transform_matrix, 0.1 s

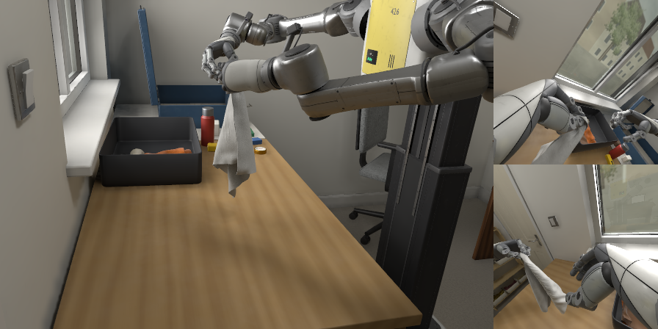R 564 -101 371, -16 74 -66, 98 22 1, 33, tips 14 26 134, 26 75 136, 7 75 136, -11 43 71. L 586 127 395, -9 -94 -34, -100 9 3, 0, tips 18 -46 134, 27 -56 136, 7 -50 132, -11 -47 60. Base. Camera 791 1065 551, -24 -90 -36, -97 23 5
right matrix: -0.152 0.975 -0.159 0.564 0.639 0.220 0.737 -0.101 0.754 0.011 -0.656 0.371; gripper: 0.033; thumb: 0.014 0.026 0.134; index: 0.026 0.075 0.136; middle: 0.007 0.075 0.136; ring: -0.011 0.043 0.071
left matrix: -0.005 -0.995 -0.095 0.586 -0.337 0.091 -0.937 0.127 0.942 0.027 -0.336 0.395; gripper: 0.000; thumb: 0.018 -0.046 0.134; index: 0.027 -0.056 0.136; middle: 0.007 -0.050 0.132; ring: -0.011 -0.047 0.060
base: 0.000 0.000 0.000

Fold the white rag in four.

right matrix: -0.143 0.979 -0.146 0.565 0.631 0.204 0.749 -0.098 0.763 0.015 -0.647 0.367; thumb: 0.014 0.025 0.134; ring: -0.011 0.044 0.071
left matrix: 0.001 -1.000 -0.017 0.581 -0.446 0.015 -0.895 0.142 0.895 0.009 -0.446 0.402; thumb: 0.021 -0.074 0.121; index: 0.021 -0.039 0.129; middle: 0.005 -0.040 0.127
